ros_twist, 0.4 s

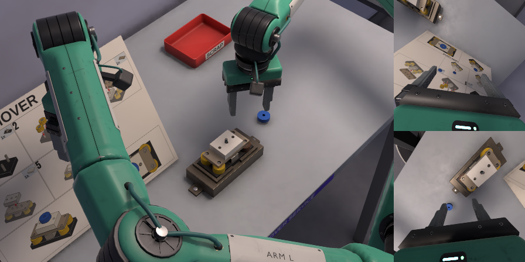R 459 -115 108, 0 0 -100, 81 58 0, 62. L 661 181 251, 0 0 -100, 0 100 0, 110. Camera 172 745 1073, 28 -59 -76, -91 -42 -1

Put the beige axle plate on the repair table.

right_twist: {linear: {x: 0.024, y: 0.157, z: 0.034}, angular: {x: -0.02, y: 0.02, z: -1.70}}
right_gripper: {position: 0.062}
left_twist: {linear: {x: 0.000, y: 0.001, z: 0.000}, angular: {x: 0.00, y: 0.00, z: 0.00}}
left_gripper: {position: 0.110}
